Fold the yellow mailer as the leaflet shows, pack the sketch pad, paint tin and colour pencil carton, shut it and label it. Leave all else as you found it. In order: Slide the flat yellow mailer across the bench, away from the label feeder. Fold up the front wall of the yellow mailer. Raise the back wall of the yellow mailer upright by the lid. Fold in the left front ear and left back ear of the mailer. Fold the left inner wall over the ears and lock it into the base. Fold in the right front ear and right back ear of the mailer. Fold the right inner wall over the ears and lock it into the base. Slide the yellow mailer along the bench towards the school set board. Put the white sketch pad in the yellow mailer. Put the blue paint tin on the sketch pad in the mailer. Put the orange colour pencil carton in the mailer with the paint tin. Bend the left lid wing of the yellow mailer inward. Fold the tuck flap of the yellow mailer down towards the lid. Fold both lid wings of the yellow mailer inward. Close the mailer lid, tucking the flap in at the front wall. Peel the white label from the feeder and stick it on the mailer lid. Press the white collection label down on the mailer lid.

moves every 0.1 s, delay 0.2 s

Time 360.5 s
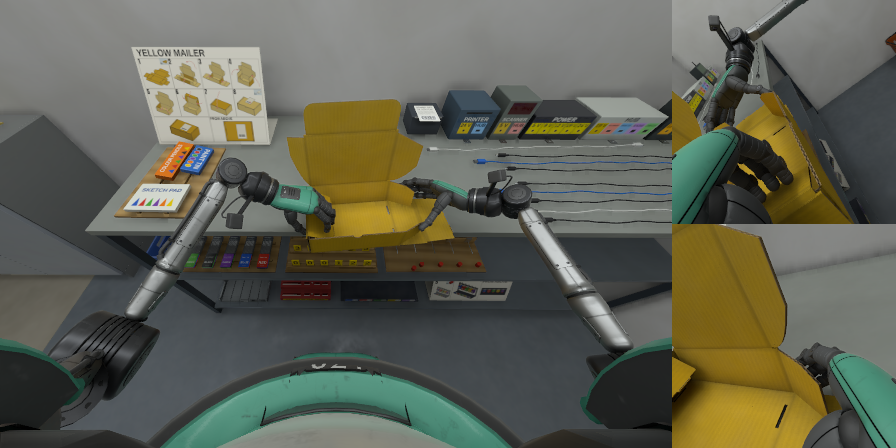C553 R549609348417554484481500598096t515478617i521622613m504618617r488617616l472611598e597584248 L486610330526596498404526499044t515484625i521426625m504423625r487429622l472428609e415590262 E500550

R511480522498505516500t500497500i500499502m500498502r500497502l500492505 L500500500496500500500
R507478523498505519500t500504503i500495505m500493505r500492505l500489507
R503478523498505520500t500508504i500490507m500488505r499489505l500489506
R500479522497504519500t500509505i500486508m500488504r499488503l500491504 Lt500498500i500501500m500501500l500501500
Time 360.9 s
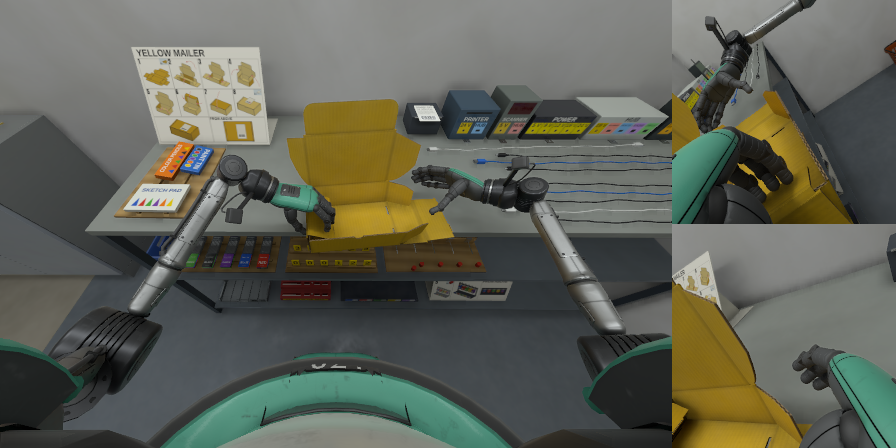C553 R557602356409540489488500599096t515481619i521619616m504615620r488614617l472607601e595584254 L486610330527596493404527498044t515483625i521426625m504423625r487429622l472428609e416589264 E500550

R499486514498503513500t500510504i500485506m500488502r500489501l500491504
R499494506t501509502i500487503m500489500r500488500l500492502
Rt501512501i500491501m500488500r500488500l500492501
R500500500500500500500t500510500i500491500m500488500r500488500
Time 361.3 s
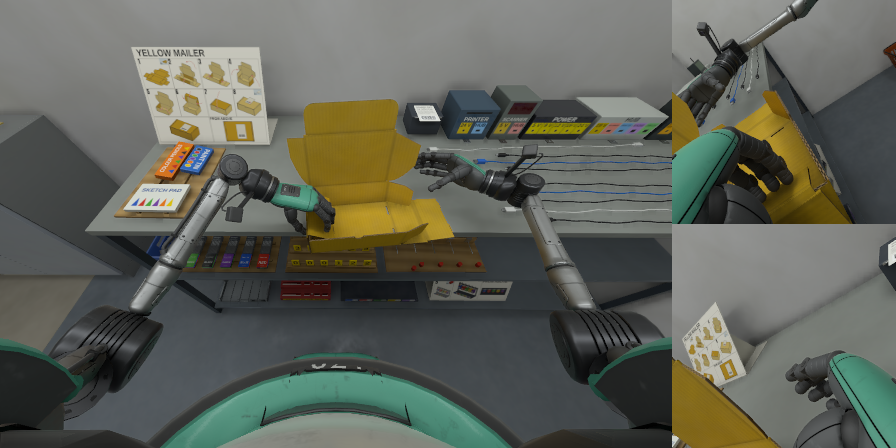C554 R557593364402516493493500600096t514489623i521605624m504601625r487600622l473592608e590584261 L486610330527596492404526498043t515483625i521426625m504424625r487429622l472428609e416589264 E500550

R500499500t500509499i500488500m500489500r500495500
R501497501500501502500t500510500i500488500m500495500r500495500
R498495503499501505500t500503500i500499500
R488493505498501509500t500516499i500494500m500494499r500497500
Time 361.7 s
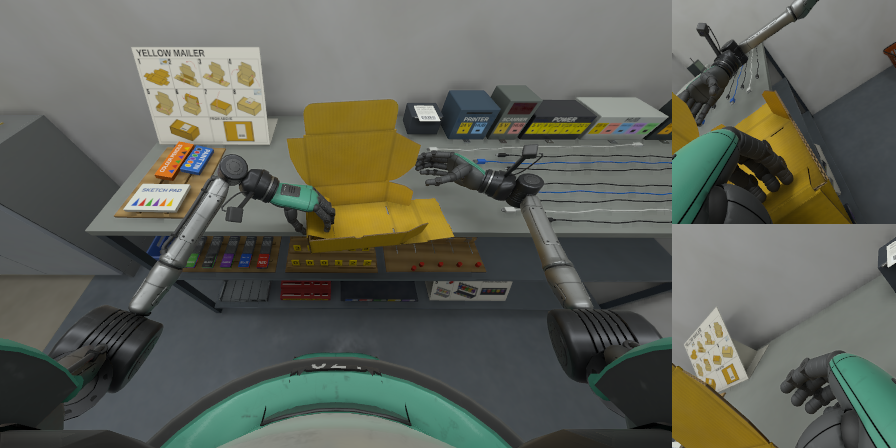C553 R557593365401515494493500600069t515504625i521590625m504586625r487586622l473584609e589584262 L486610330526596492404526498043t515483625i521426625m504424625r487429622l472429610e416589264 E500550

R477492506497501512500t500502500i500497500m500498500
R469494505496501514500t500505500i500496500m500497500r500499500
R465496504496501514500t500496500m500501500
R463496502496501514500m500501500
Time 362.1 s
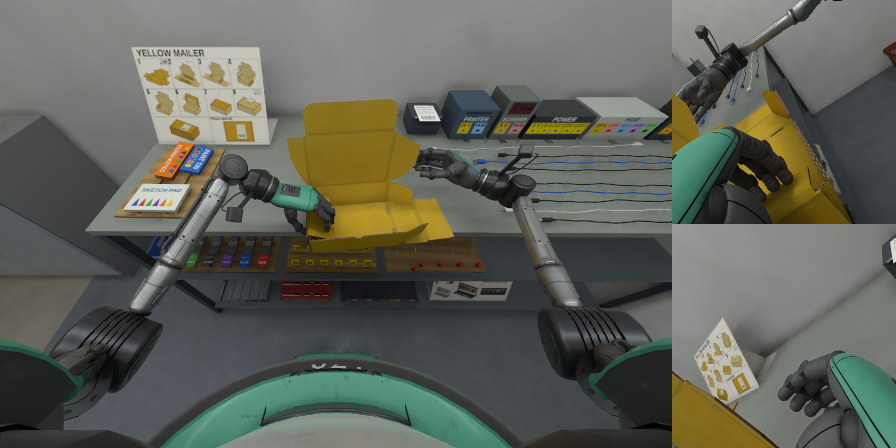C553 R553590367400504495495502600051t515516624i520582626m504580625r487583622l473584609e586586262 L486610330526596492404526498043t515483625i521426625m504424625r487429622l472429610e416589264 E500550

R468496502496501512500
R481498501
hold
R500500500500500500500
